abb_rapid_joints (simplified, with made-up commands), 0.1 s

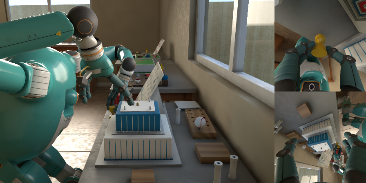R joints 109 128 -60 116 137 -85 -139, 369 -368 272, 15 40 -90, -94 34 0, 126, tips 0 -72 146, 12 71 147, -12 71 147. L joints 107 74 -74 131 -66 73 23, 324 113 76, -34 -24 -91, 59 -80 0, 28, tips 0 22 146, 12 -22 147, -12 -23 147. Torso joints 339. Base. Camera 474 -1049 474, -2 97 -26, 100 2 -2
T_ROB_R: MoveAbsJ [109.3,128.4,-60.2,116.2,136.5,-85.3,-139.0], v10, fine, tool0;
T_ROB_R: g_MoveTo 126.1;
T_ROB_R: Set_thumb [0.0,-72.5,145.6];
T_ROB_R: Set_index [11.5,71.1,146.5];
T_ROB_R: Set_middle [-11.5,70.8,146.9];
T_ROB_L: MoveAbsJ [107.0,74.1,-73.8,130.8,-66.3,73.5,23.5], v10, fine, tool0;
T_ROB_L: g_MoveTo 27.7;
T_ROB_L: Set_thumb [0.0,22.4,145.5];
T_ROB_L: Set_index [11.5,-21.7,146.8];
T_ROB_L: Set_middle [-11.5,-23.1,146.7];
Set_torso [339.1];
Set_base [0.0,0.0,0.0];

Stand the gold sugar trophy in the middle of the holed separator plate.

T_ROB_R: MoveAbsJ [109.1,128.4,-60.7,116.4,136.3,-84.8,-139.3], v20, fine, tool0;
T_ROB_R: Set_thumb [0.0,-72.6,145.5];
T_ROB_R: Set_index [11.5,71.0,146.6];
T_ROB_R: Set_middle [-11.5,71.2,146.7];
T_ROB_L: MoveAbsJ [112.2,71.6,-72.2,127.6,-61.1,76.5,25.0], v300, fine, tool0;
T_ROB_L: g_MoveTo 12.6;
T_ROB_L: Set_thumb [0.0,16.4,143.5];
T_ROB_L: Set_index [11.5,-17.8,144.8];
T_ROB_L: Set_middle [-11.5,-18.4,145.9];
Set_torso [342.0];
